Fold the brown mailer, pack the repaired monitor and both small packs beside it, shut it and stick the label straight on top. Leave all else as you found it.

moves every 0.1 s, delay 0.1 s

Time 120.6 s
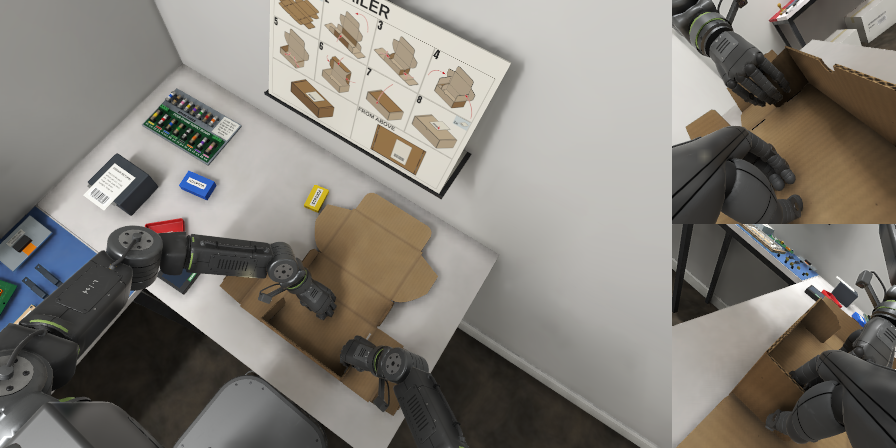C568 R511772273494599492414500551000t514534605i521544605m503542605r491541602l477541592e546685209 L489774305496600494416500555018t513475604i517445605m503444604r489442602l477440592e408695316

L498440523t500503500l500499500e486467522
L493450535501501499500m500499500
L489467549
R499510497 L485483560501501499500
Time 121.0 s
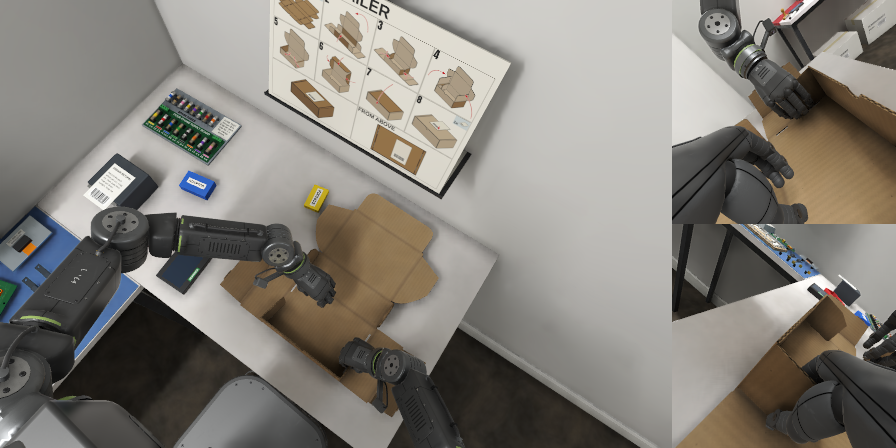C568 R511774272495600492414499551000t514534605i519544605m503543604r489541602l477541592e545686209 L488757313497600496417500556025t513480604i517441606m503442605r489441602l477439592e403686322

L484493564
L486498552
L491500531501500500500
hold
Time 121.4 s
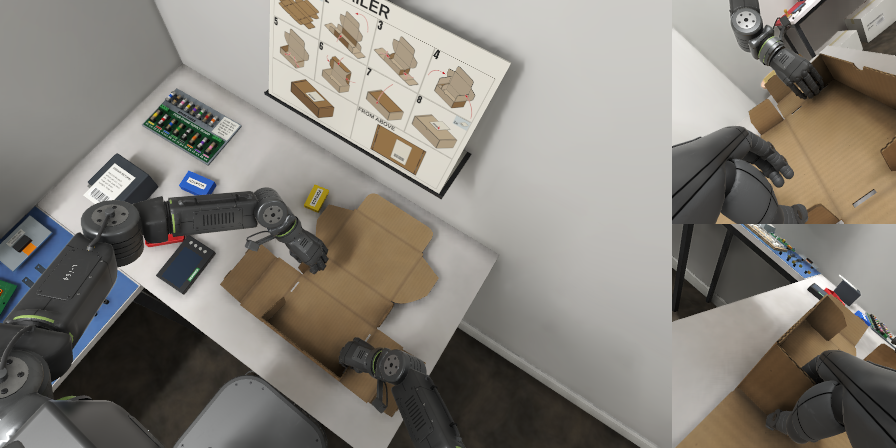C568 R511774272495600492414500551000t514534605i519544605m503543604r489541602l477541592e545685209 L484754332498600496417501556026t513480604i517441606m503441605r489441602l477439592e403685322

hold
hold
hold
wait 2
L501500500
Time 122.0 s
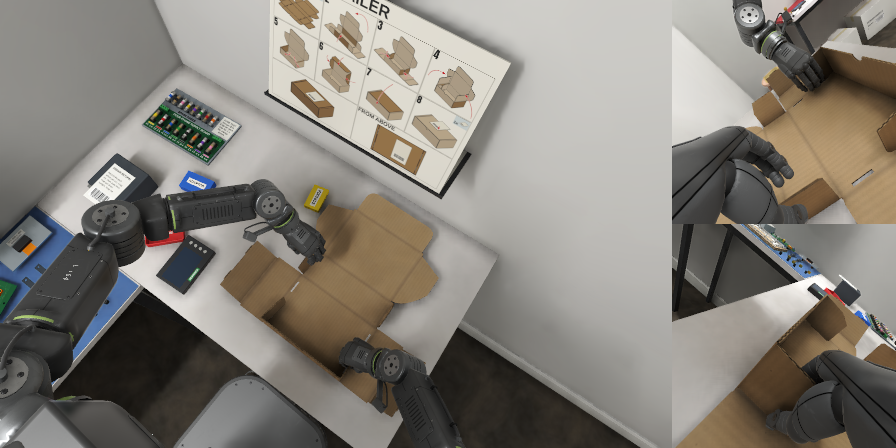C568 R511774272495600492414500551000t514534605i519544605m503543604r489541602l477541592e545685209 L483754334498600497417500556026t513480604i517441606m503441605r489441602l477439592e403685322

L502500501
hold
L501500500
hold
hold
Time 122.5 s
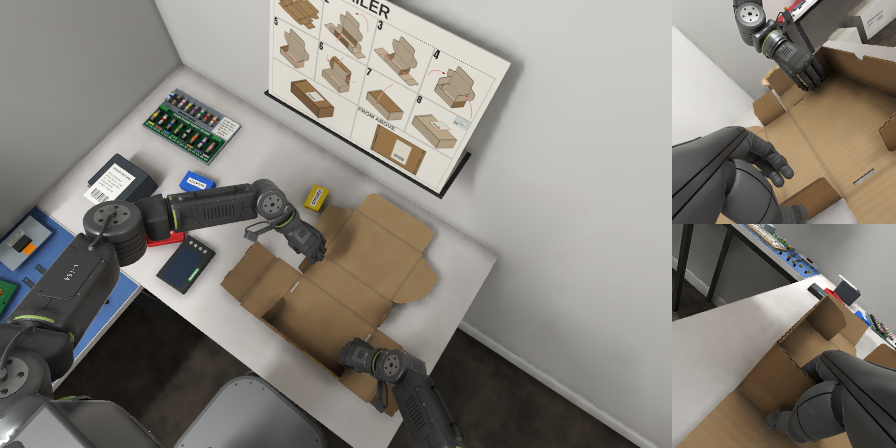C568 R511774272495600492414500551000t514534605i519544605m503543604r489541602l477541592e545685209 L484754334498600497417500556026t513480604i517441606m503441605r489441602l477439592e404685322

L500506500500501500500t500499500i500502500m500501500r500501500l500501500
L501512500500502500500m500501500r500504500l500504500
L501517500500502500500t501491498i500505498m500502499
L501519501500503500500t500498500i500503500m500502500r500502500l500502500
L502519500t500496499i500503499m500501500r500501500l500501500
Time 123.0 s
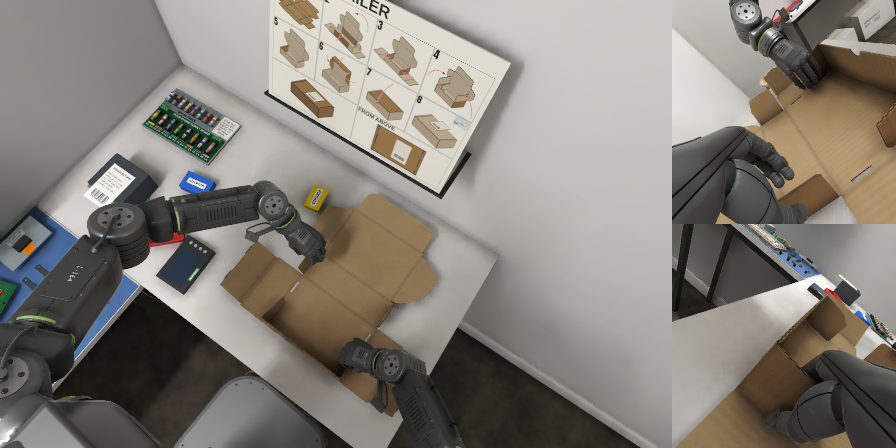C568 R511774272495600492414500551000t514534605i519544605m503543604r489541602l477541592e545685209 L484758334498600497418500558019t513476604i517445605m503443605r489444602l476443592e407687321

L502518501500502500500t501490497i500506499m500503499r500504500l500504500
L501512500t500499500i500502500m500504500r500505500l500505500
L500507500t499500501i500502501r500505500l501505500
Lt499502502i500501501m500503501r500505500l501505500
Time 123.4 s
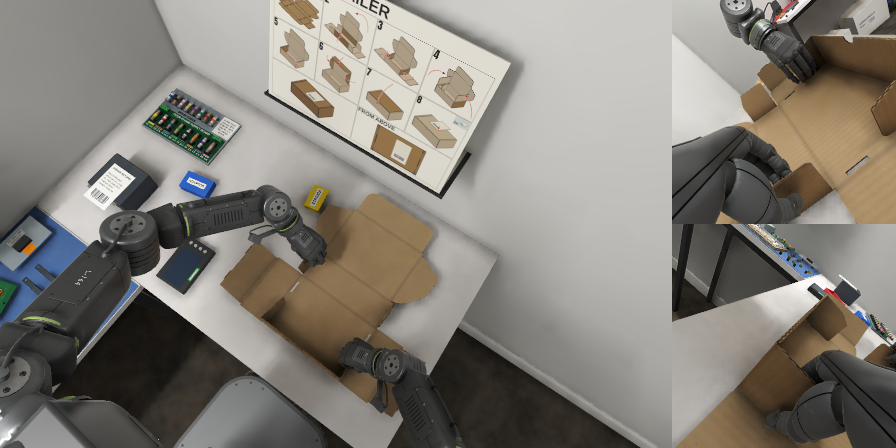C568 R511774272495600492414500551000t514534605i519544605m503543604r489541602l477541592e545685209 L484763334498600497420500559010t513471603i517449604m504446605r489448602l476447592e410690319

Li500503500m500504500r500505500l500505500
Lt500497501i500505500m500504500r500505500l500505500
Lt500497500m500505500r500505500l500505500
L500500500500501500500t500496500i500504500m500504500r500505500l500504500
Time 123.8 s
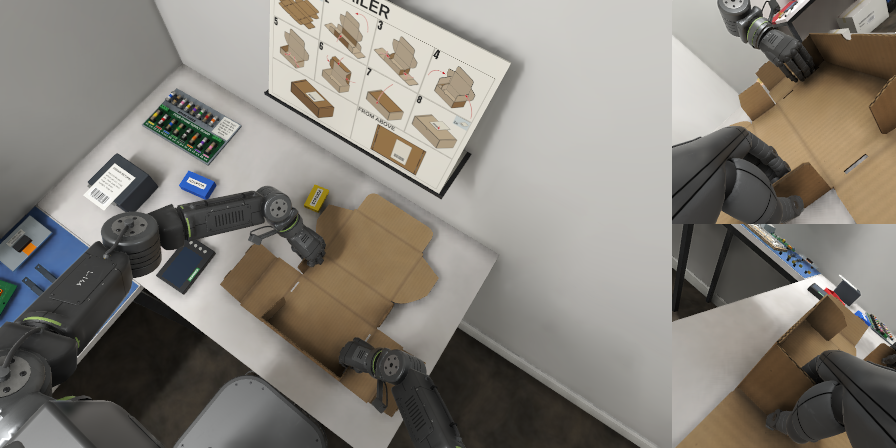C568 R511774272495600492414500551000t514534605i519544605m503543604r489541602l477541592e545685209 L484764334498600497420500559007t513471605i517452605m504451605r489454602l477453592e410690319

Lt500495500i500505500m500505500l500503500
Lt499500500i500505500m500505500r500501500
Lt500497499i500503500m500501500r501502499l500502500
Lt502485494i500506497m500502498r501504498l500502500
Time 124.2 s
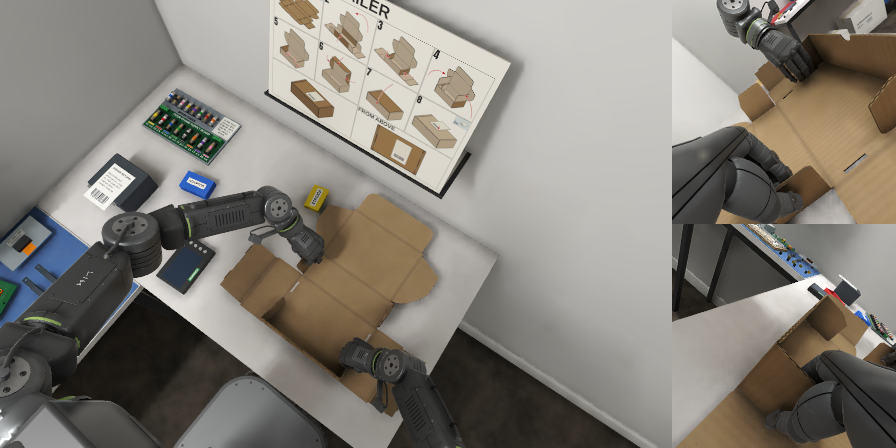C568 R511774272495600492414500551000t514534605i519544605m503543604r489541602l477541592e545685209 L484764334498600497420500560001t513470605i517456606m503456605r489456603l477456592e410690319

Lt504472487i499512494m500504497r501504498
Lt505467482i499515491m500507496r501505498
hold
Lt504467482i499517491m501508497l500502500
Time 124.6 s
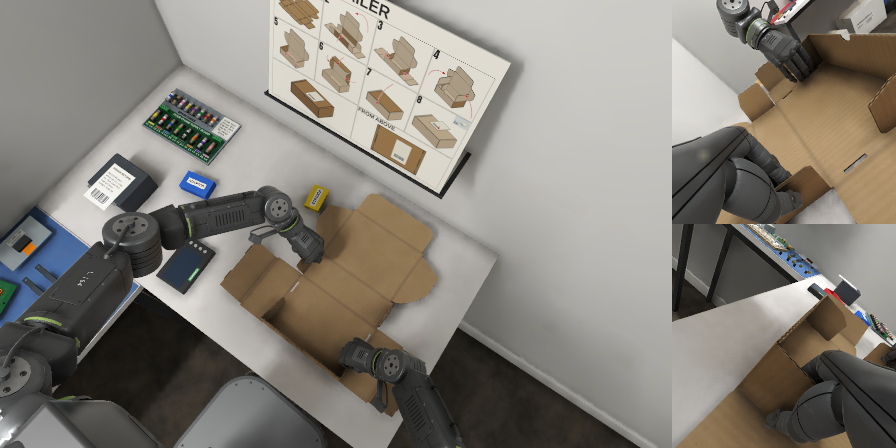C568 R511774272495600492414500551000t514534605i519544605m503543604r489541602l477541592e545685209 L484764334498600497420500560000t513467604i517457606m503457604r490457603l476458592e410690319

Lt504468483r501506497
Lm501508496
Lt504469483
hold
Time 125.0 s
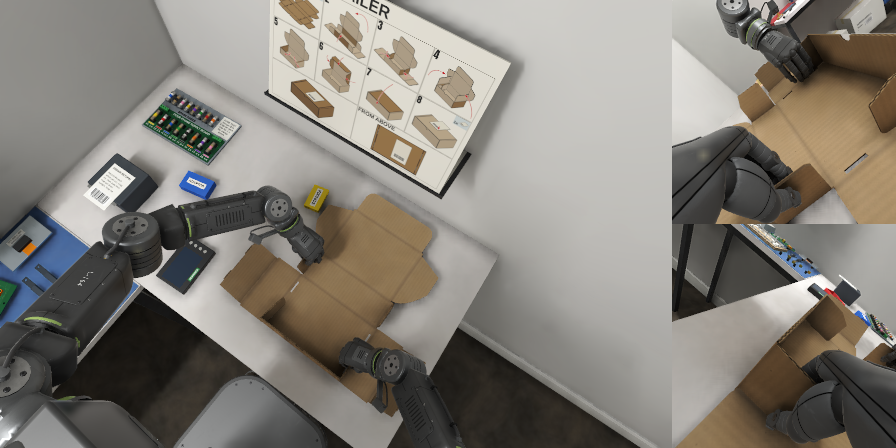C568 R511774272495600492414500551000t514534605i519544605m503543604r489541602l477541592e545685209 L485764334498600497420500560000t513467604i518457605m503456605r490457603l476460592e410690319

hold
hold
L497499496507499496500e481496505
L494498492515499491500
L490497486522500485500
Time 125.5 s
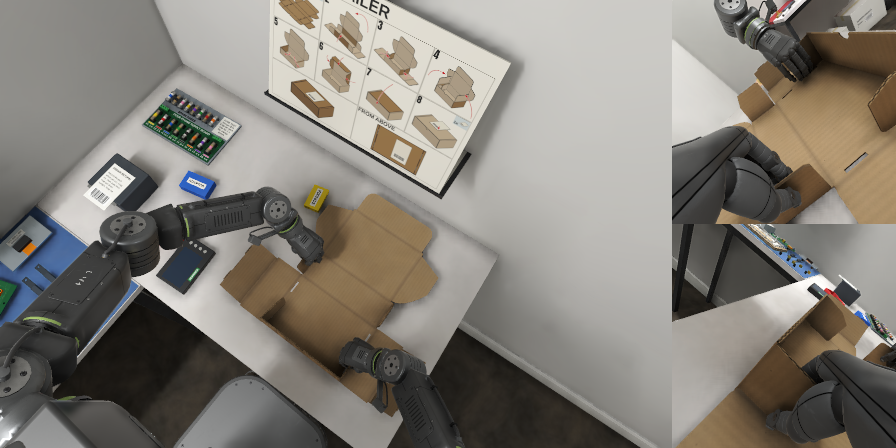C568 R511774272494600492414499551000t514534605i519544605m503543604r489542602l477541592e545685209 L484764334501600504420499560000t513467604i518457605m503456605r490456603l476460592e406689320

L487497482527500482500
L486498479530500479500
L486500477531501478500
L487503474531502476500
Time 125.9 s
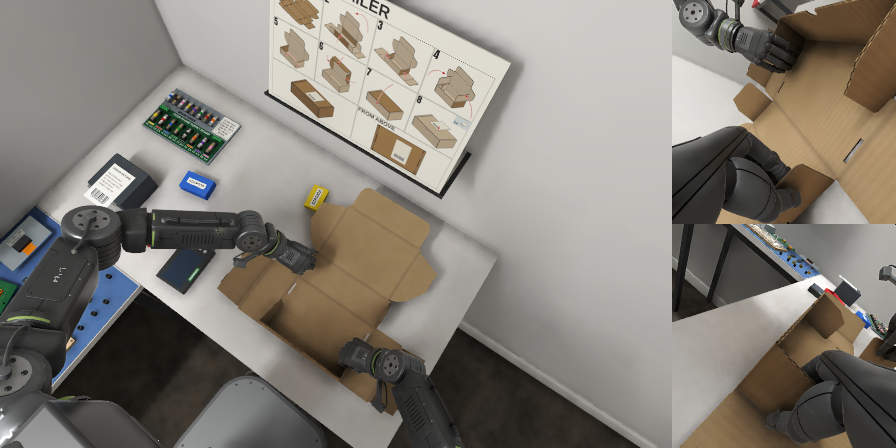C568 R510774272495600492414499551000t514534605i519544605m503543604r489542603l477541592e545686209 L480763330521591535419496559000t513467604i518457605m503457605r490458602l476460592e388688321

L488506473531503476500i498519490m502509495r500504498
L488509475532503476500
L487511479531502478500
L488511487523501485500
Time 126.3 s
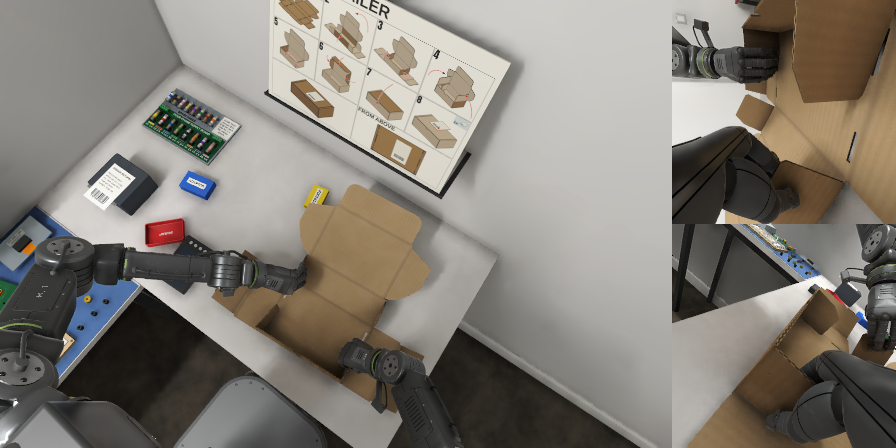C568 R510774272495600492414499551000t514534605i519543604m503543604r489543603l477541592e545686209 L478763323545566561420498560000t511466604i517457605m507457605r489456603l475459592e374702305

L490509493514500492500t508469483m497508496r502507497l503501500
hold
Lm498509495l505502499
hold
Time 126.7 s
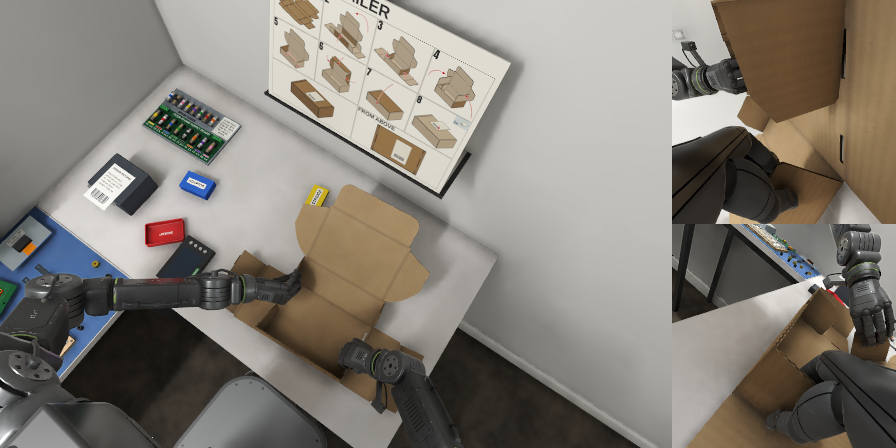C568 R510774272495600492414499551000t514534605i519543604m503543604r489543603l477541592e545686209 L476763322549554568420497560000t510466604i516457605m504456605r490456603l474459592e370708296

hold
L497506501500497500500
L495506502500494499500
L493505503500492499500t510469483l506501499
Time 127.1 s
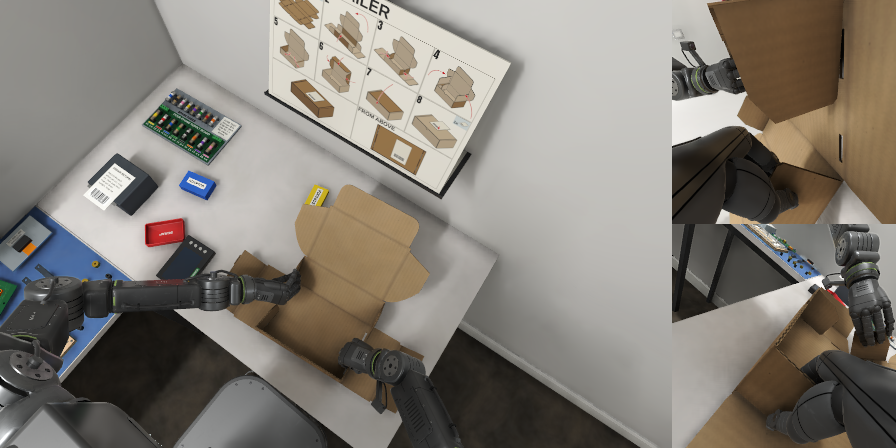C568 R510774272495600492414499551000t514534605i519543604m503543604r489543603l477541592e545686209 L475763322548553569419497559000t510466604i516457605m505456605r490456603l475460592e369709294

L491506504500492499500
L491507501502494498500
L490509497504496497500
L491510492506498496500t510468482r500504498l504500499
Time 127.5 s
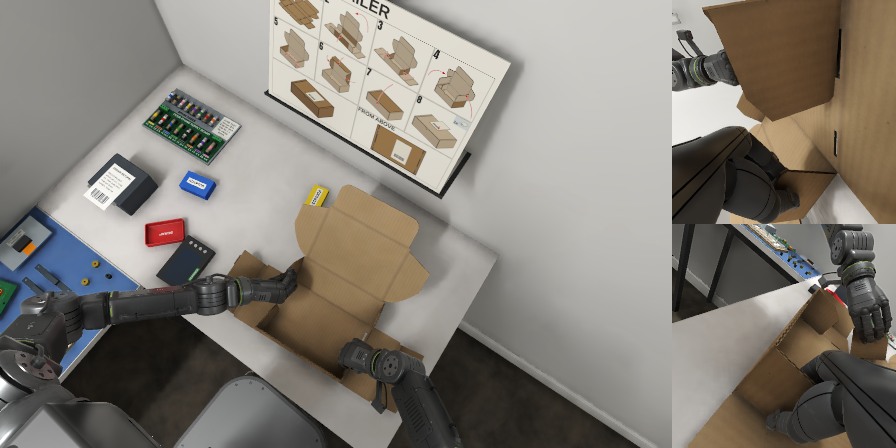C568 R510774272495600492414499551000t514534605i519543604m503543604r489543603l477541592e545686209 L473763323545550574415499553000t511467604i516457605m505457604r490458602l478460591e367712287

L491511490507499496500
L493510492i499518491r500502499l499499500
L495509495l498498500
hold
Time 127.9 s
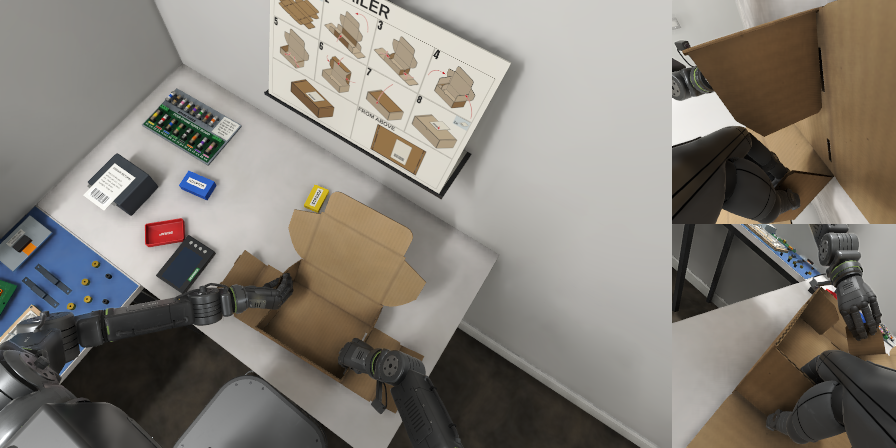C568 R510774272495600492414499551000t514534605i519543604m503543604r489543603l477541592e545686209 L471764320547543577415499553000t511467604i518457605m505457604r490458602l479459591e366715279

L498507500500499501500
L499507500t511467481
hold
hold
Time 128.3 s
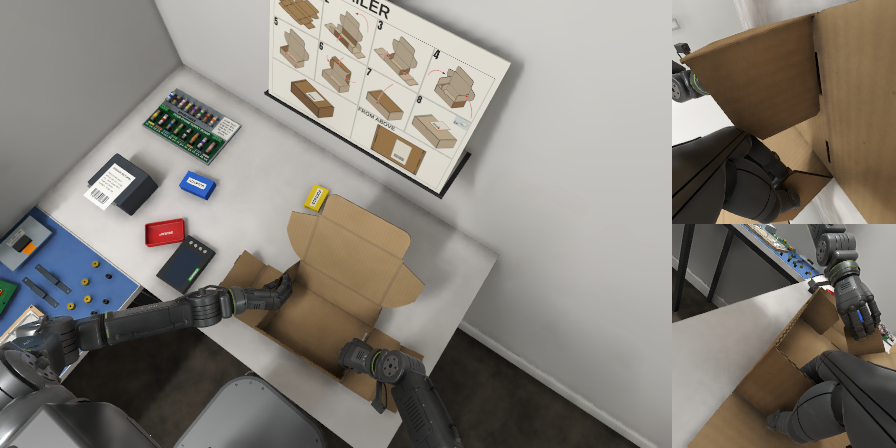C568 R510774272495600492414499551000t513534605i519543604m503543604r489543603l477541592e545686209 L471765320547542577415499553000t512467604i518457605m505458604r490458602l478458591e366716278

R499507498504499497500e501498499 L498507498498499504500
R497504498509498494500e505495494 L497509496497499507500
R496503498514496492500e506494490 L497510494494499508500
R496503497517495491500 L497510492492499508500
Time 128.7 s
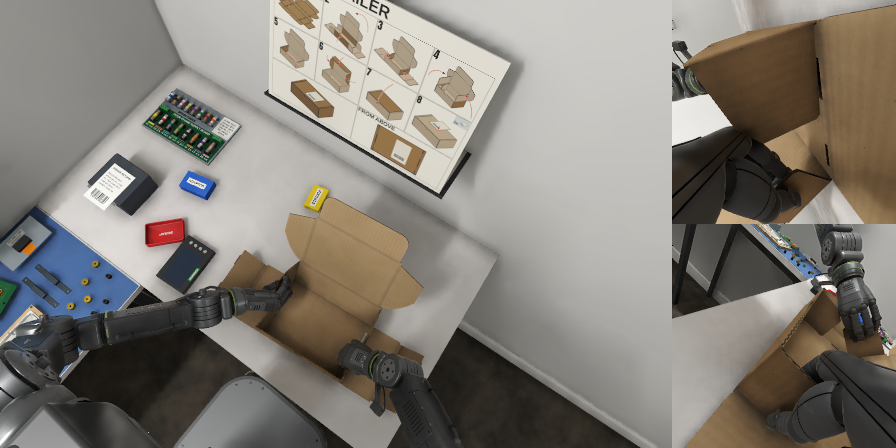C568 R510774272500600500413500549000t514534605i519544604m503543605r488543603l477541592e547684208 L470765319545546576415496553000t513467605i518457605m505458604r490458602l478458591e365715280

R495503497518494491500 L497511492490499508500
R495503497518494491500 L497511493489499508500
R496503497514496494500 L497512493488499507500
R497503498 L498512493488499507500
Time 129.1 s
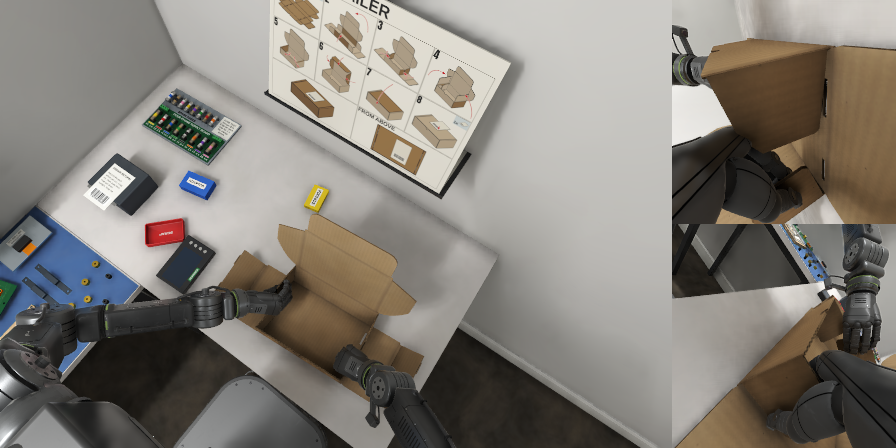C568 R510774272509598519410500543000t514534605i519544604m503544605r488543603l477541592e548683204 L470767316541557571415495553000t514467605i518458605m505458604r490458602l478458591e366713285

L498513493488499507500
L498513494489499507500
hold
L498508499496499503500
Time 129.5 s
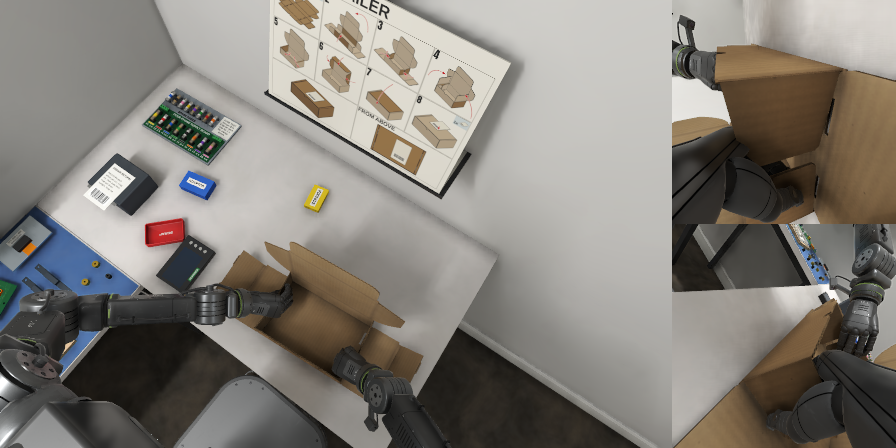C568 R509774272510597522410500543000t514534605i519544604m503544605r488543603l477541592e548683203 L470770314536568564415495552000t516467604i518457605m505458604r490458602l478458591e367710290

hold
hold
Lt506468482i498519490m499506497l499499501
hold
Rt501518493i498492497m501494498r501497499 L498505500
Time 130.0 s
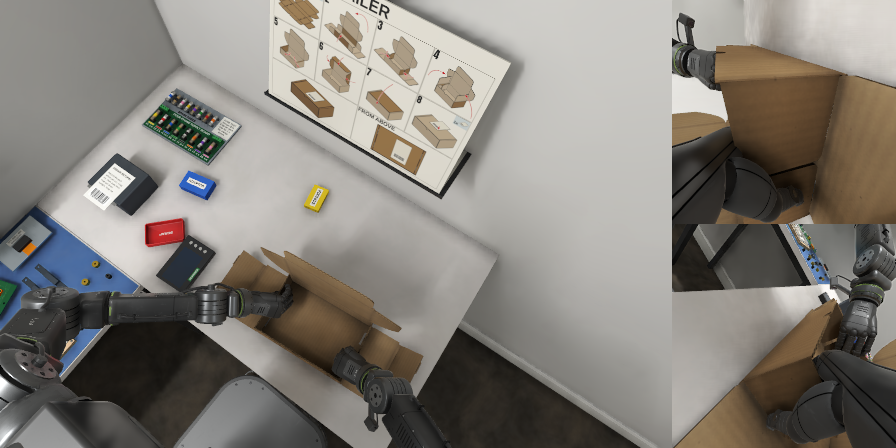C568 R509774272510597522410500543000t514534605i519544604m503544605r488543603l477541592e548683203 L470770314535569564415495552000t515467604i517457605m503458604r490458602l477457592e367710291

Rt500501500i500499500m500499500r500499500 L497506501l500501500
Rt500499500i500501500m500501500r500501500l500501500 L497506501
Rt500499499i501502500m500502499r500502500l500502500 L497506501
R498494499t500499499i501503500m500503499r500503500l500503500
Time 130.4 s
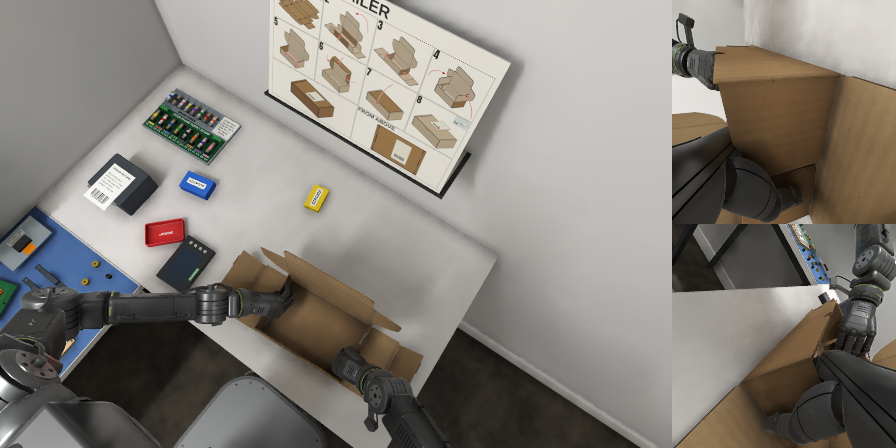C568 R509774272510597522410500543000t513532605i519544604m503545606r489543603l477542592e548683203 L469771314535569564415495552000t514466604i517457605m503457604r490458602l477458592e367710291

R497478497t500498500i501504501m500503500r500504500l500504500
R496461496t500492500i500511501m500509501r501509499l500513500e514467498
R495450495i499509500m500508500r501507499l500511500e515462496 Lt506469482l500501500
R502448495500502501500t500501500i498499500m500499500r501501499l500504500e514464487
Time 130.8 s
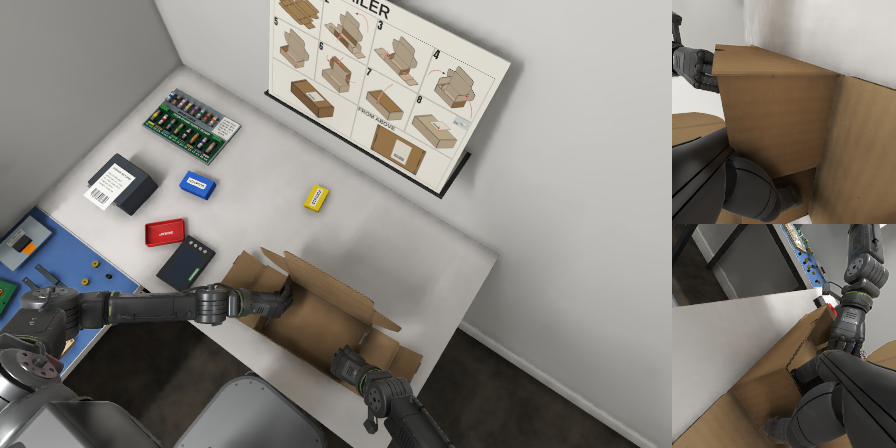C568 R508764271510597522410500543014t513526605i520553605m503552606r489551602l477552592e552675202 L469771314535569564415495552000t514466604i517457605m503457604r490458602l477458592e367710291

R514449494501504504500t500505500i498494500e512472472
R530459493503508508500l500497500
R545473490506514513500
R556487487508518517500m501500500r500499500 Lt505469482i499520489r500502499l501502499
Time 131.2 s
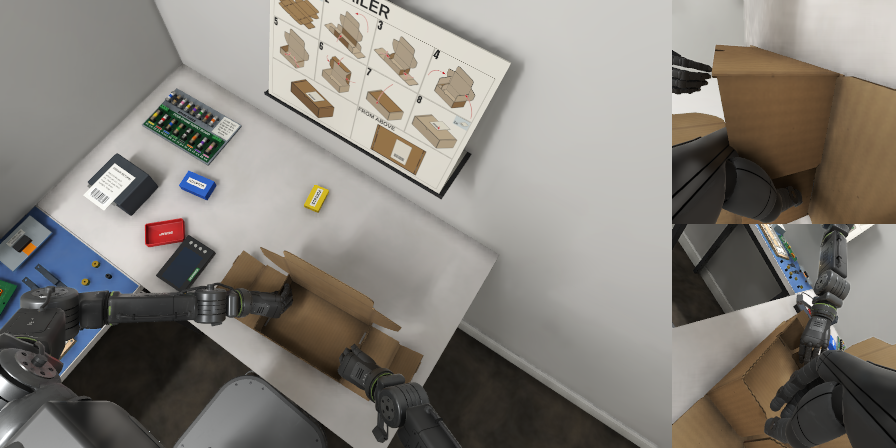C568 R516750269505597524414492550005t513530605i518548605m503547605r490549602l477550592e555668190 L469771314535569564415495552000t514466604i517457605m503457604r490458602l477459592e367710291

R563496484510521519500
R566501483510522520500
R566503482511523520500
R562511483511523520500e481532470
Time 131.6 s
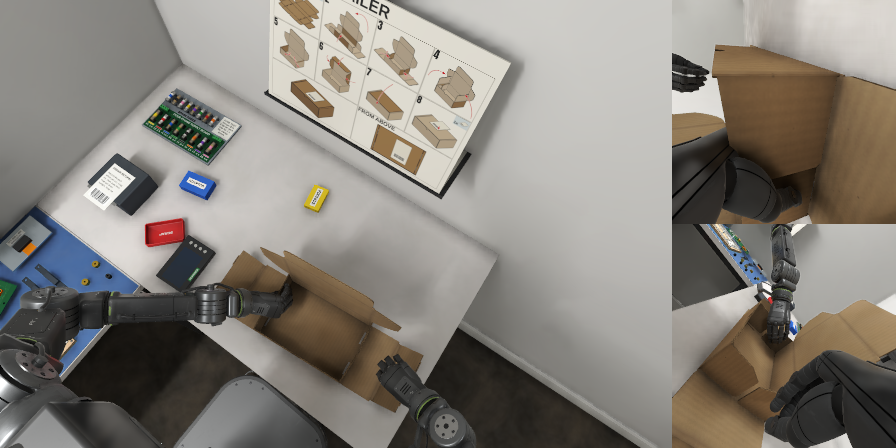C568 R535749264491593534431469566004t513531605i518547605m504548606r490548602l477550592e551676173 L469771314535569564415495552000t514466604i517457605m503457604r489458602l477459591e367710291

R554525485511523519500e475544481
R541541486511523519500e468556492
R527554488511523519500e460564503
R514552489509520516500e461557507
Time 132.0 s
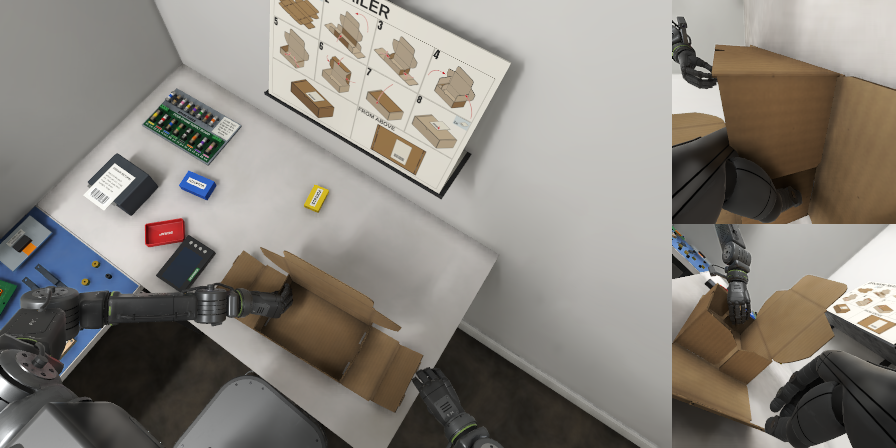C568 R550759260481585549458448574004t513531605i518547605m504548606r490548602l477550592e542691170 L469771314535569564415495552000t514466604i517457605m503457604r489458602l477459591e367710291

R506537491505513511500e472538506
R501519494502507505500e485519503
hold
Lt504469483m501506498l502501500
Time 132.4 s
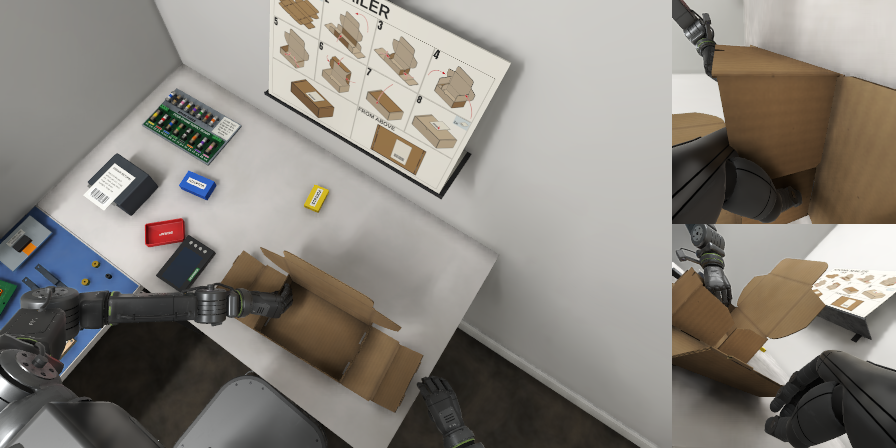C568 R551768258479581555471441575004t513531605i518547605m504548606r490548602l477550592e535701172 L469771314535569564415495552000t514466604i517457605m503457604r489458602l477459591e367710291

R499501500
R498502501500500501500
R490510507502500504500
R482519514505499507500e480525524
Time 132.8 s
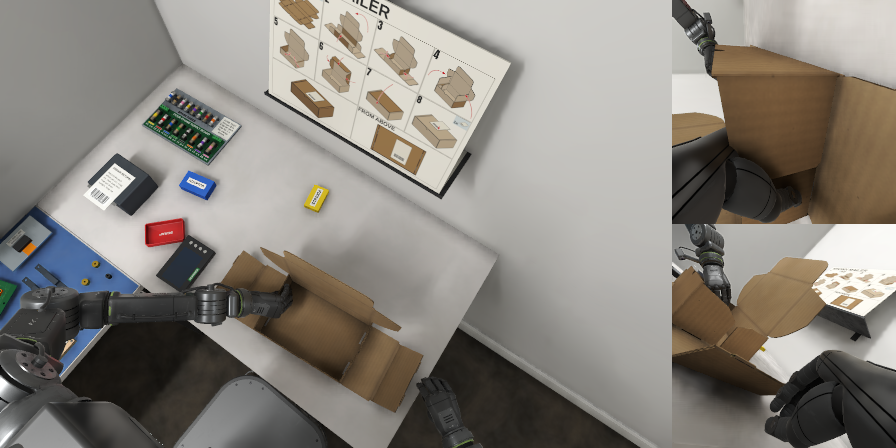C568 R551769259478580555472440575004t513531605i518547605m504548606r490548602l477550592e535702173 L469771314535569564415495552000t514466604i517457605m503457605r489458602l478459592e367710291

R473519518505499507500e474530523
R469515519504499505500e473527516
R469509517e476520506
R473504515e481515502
